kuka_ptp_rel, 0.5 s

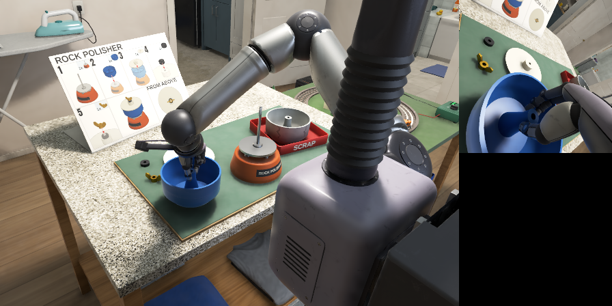R joints 128 9 55 111 -87 -82 139, 445 -4 977, 0 0 -100, 66 -75 0, 15, tips 12 24 104, 20 52 105, 5 52 105, -8 34 49. Torso joints 774. Base. Camera -136 346 1471, 66 -53 -54, -61 -79 3

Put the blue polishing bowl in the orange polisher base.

PTP_REL {A1 11.85, A2 14.96, A3 1.83, A4 2.33, A5 4.39, A6 -6.60, A7 -15.74}
GRIP(0.5)
SET_ring({ring_x 0.0, ring_y 1.5, ring_z -2.7})
SET_torso({t1 1.1})
